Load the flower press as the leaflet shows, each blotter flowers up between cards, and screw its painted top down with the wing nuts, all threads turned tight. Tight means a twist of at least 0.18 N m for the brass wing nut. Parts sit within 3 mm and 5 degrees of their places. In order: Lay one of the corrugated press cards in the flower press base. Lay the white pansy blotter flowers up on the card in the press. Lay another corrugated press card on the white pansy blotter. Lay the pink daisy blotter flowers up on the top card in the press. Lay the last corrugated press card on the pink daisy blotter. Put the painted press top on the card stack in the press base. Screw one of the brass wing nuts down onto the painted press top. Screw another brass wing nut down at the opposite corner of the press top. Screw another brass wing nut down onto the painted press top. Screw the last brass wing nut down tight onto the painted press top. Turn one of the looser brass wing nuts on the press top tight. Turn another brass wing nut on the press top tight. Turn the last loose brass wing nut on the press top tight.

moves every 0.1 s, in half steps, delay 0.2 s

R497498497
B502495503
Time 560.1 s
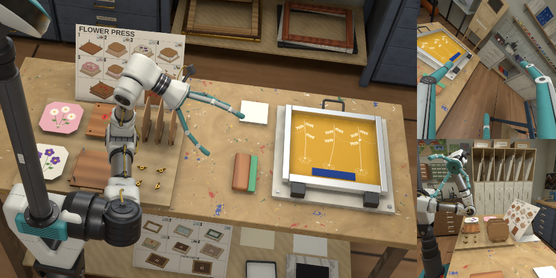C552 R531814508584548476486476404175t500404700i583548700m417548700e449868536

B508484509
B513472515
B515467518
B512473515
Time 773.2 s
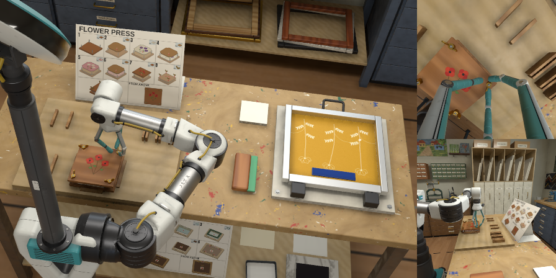C552 R441908554501600500599499511021t500484699i515502699m485515700e520847509

Ri496528501m507468492
Rm507467492
Ri496530502m507466492
R497498495500490500500i496531501m507465491
R498498493499456501500i496532501m508464490
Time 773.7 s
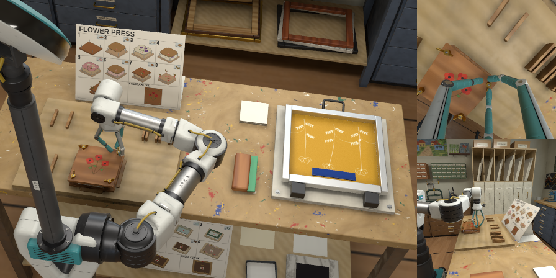C552 R441908554501600500600499501021t500484699i514501699m486516700e520847509

R498498490499424501500i496533501m508462490
R499498489499404501500i495534501m508461490e511500494
R501498490500396500500i495534500m509462489
R501498490500394500500i494533500
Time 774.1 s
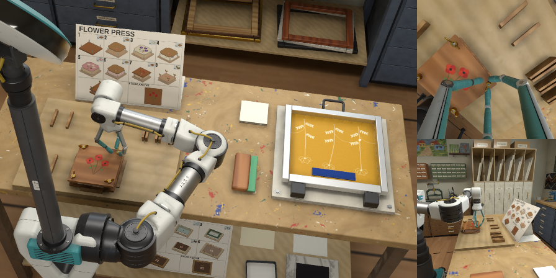C552 R441908554500600500596500529021t500484699i515505699m485512700e520847509

R501494490500404500500m510466488
R501488493500430500500i495525499
R500480494500454500500
R501472499500470500500i492520498m506495497
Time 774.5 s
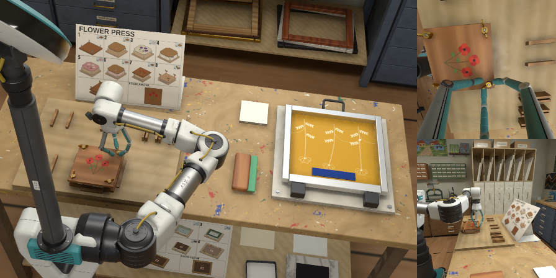C552 R442908553500600500564500577024t500484699i513516701m482500700e521847509

R504464501500464500500i490509497m497523507
R508462500500442500500i489503497m496526508
R504468498500412500500i500482500m497520505e501484499
R497478500501384499500i504478501m499509502e500490500
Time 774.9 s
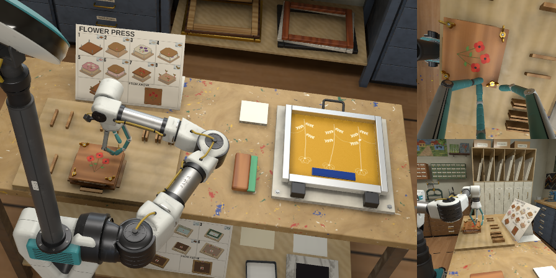C552 R442904552499600500545500589032t500484699i507538699m489493696e522846508

R489486501501366499500i504483501m500504501e489496506
R479492503500356500500i505487500e482502511
R469494505500352500500
R462494506500350500500
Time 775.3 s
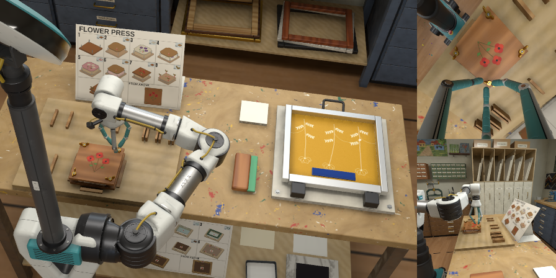C552 R442901552500600500482500598020t500484699i510514700m487507700e522844509

R455494508500350500500
R449496509500350500500
R445496510500350500500e456480522
R441498512501350499500e459468519
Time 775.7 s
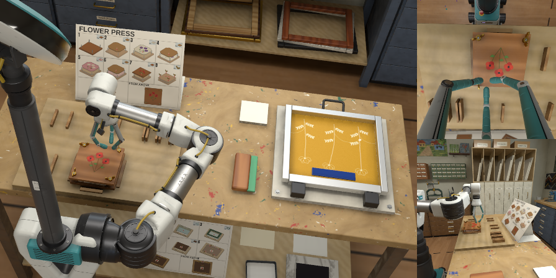C552 R436900554499600500414500551018t500484699i513508700m487507700e517845511

R440496511503350500500e452470521
R440498511500350500500e449490521
R438498512500350500500e446502522
R441500512500350500500e447506520
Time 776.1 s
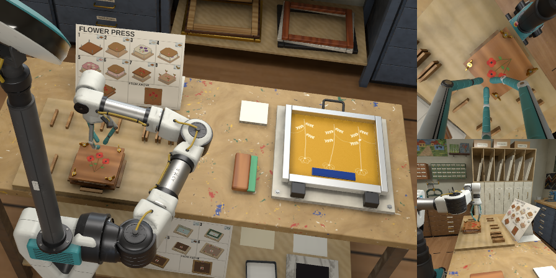C552 R427900556500600500405500468018t500484699i514508700m487507700e509841515

R444500512501350501500e454506515
R448500510501348501500
R454500507501348501500
R459502507500350500500
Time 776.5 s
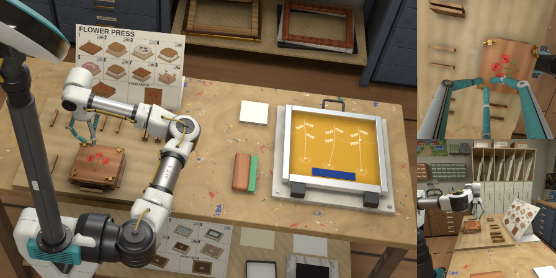C552 R417900558500600499462499408018t500484699i514508700m487507700e500841519

R466500505500350500500
R475500504500350500500e479502505
R483500501501370501500
R492500500501416501500
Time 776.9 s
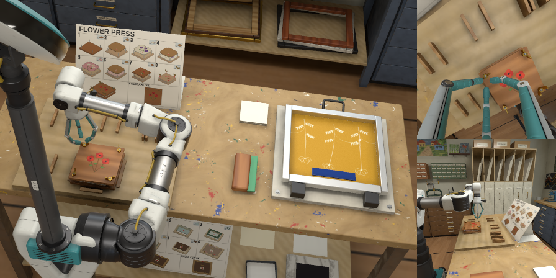C552 R411900560501600499545499411018t500484699i514508700m487507700e493842521

hold
hold
hold
hold
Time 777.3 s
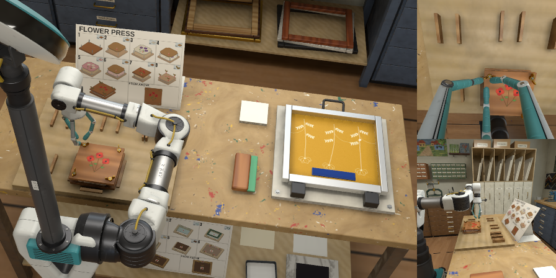C552 R410901560500600500581500441018t500484699i514508700m487507700e492842521

R500500506500498500500
R502502513
R501512514
R500522508
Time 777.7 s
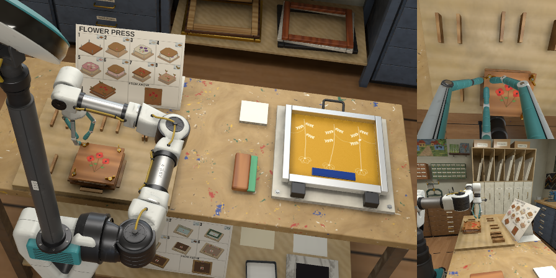C552 R410901560500600500582500442018t500484699i514508700m487507700e492843521

R499530501
R499530499
R499526499
R499520499501506499500
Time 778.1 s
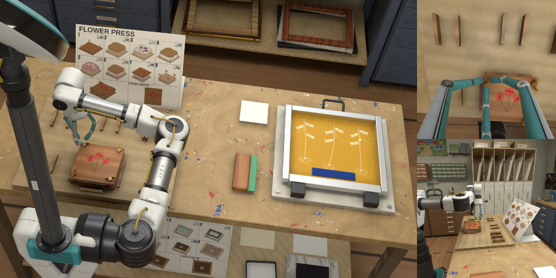C552 R410905562500600500582500442018t500484699i514508700m487507700e492845521

R500512500501542499500
R501506501500582500500
R503502503500612500500e503502500
R506498502500626500500
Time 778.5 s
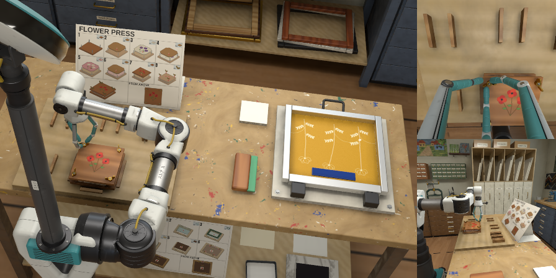C552 R411908562500600500574500433018t500484699i514508700m487507700e492847521

R507498501500630500500
R506498500500632500500
R507498498500632500500i499502500e507502498
R507498495500632500500m501499499
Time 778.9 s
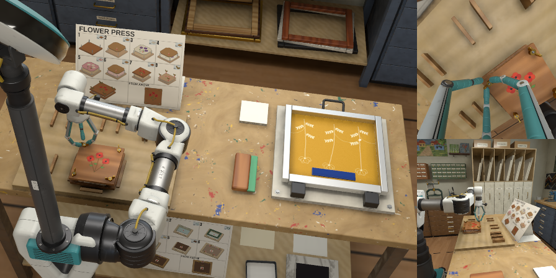C552 R412908563500600500513500401019t500484699i514506699m486508700e492847521

R505498494500632500500i499503500
R504498493500630500500
R502498491499622499500i499504500
R502498491499612499500e504500498
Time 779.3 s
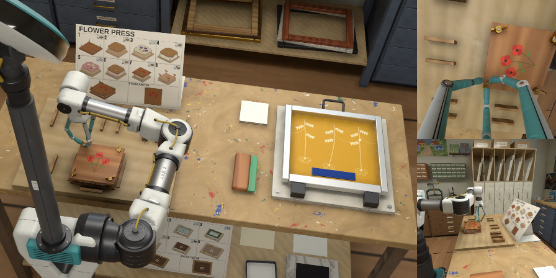C552 R413908563500600500435500424018t500484699i514506699m486508699e494848520

R500498492499602499500e504498498
R500498492500598500500i500504501
R498498490500598500500
R497498492500598500500i500504501
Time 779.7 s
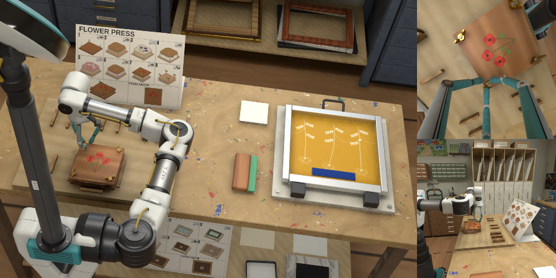C552 R414908562500600499405500469018t500484699i513507699m486508699e495848520

R497498492500598500500
R495498493500598500500
R495498493500598500500i500504500e503500500
R494498492500598500500
